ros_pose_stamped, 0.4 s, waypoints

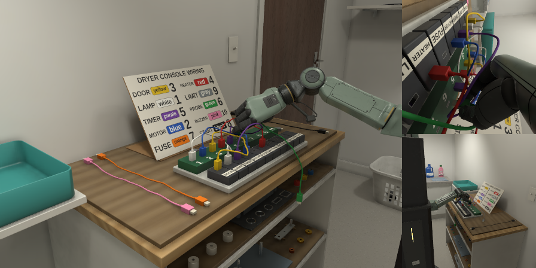R 233 -601 947, -6 -76 -65, 99 -13 7, 2, tips 20 42 148, 21 72 150, 9 54 75, -13 52 67. Base. Camera 1099 -77 1267, -74 -59 -32, -62 79 0
pose: {position: {x: 0.2330, y: -0.6013, z: 0.9469}, orientation: {x: 0.691, y: 0.587, z: -0.296, w: 0.300}}
gripper: {position: 0.0022}
thumb: {thumb_x: 0.0198, thumb_y: 0.0421, thumb_z: 0.1481}
index: {index_x: 0.0214, index_y: 0.0722, index_z: 0.1502}
middle: {middle_x: 0.0086, middle_y: 0.0545, middle_z: 0.0753}
ring: {ring_x: -0.0134, ring_y: 0.0517, ring_z: 0.0671}
base: {forward: 0.0000, left: 0.0000, turn_left: 0.000}

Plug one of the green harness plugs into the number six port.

pose: {position: {x: 0.2330, y: -0.6014, z: 0.9469}, orientation: {x: 0.691, y: 0.587, z: -0.296, w: 0.300}}
gripper: {position: 0.0000}
thumb: {thumb_x: 0.0234, thumb_y: 0.0734, thumb_z: 0.1349}
index: {index_x: 0.0274, index_y: 0.0391, index_z: 0.1352}
middle: {middle_x: 0.0085, middle_y: 0.0545, middle_z: 0.0752}
ring: {ring_x: -0.0134, ring_y: 0.0518, ring_z: 0.0670}
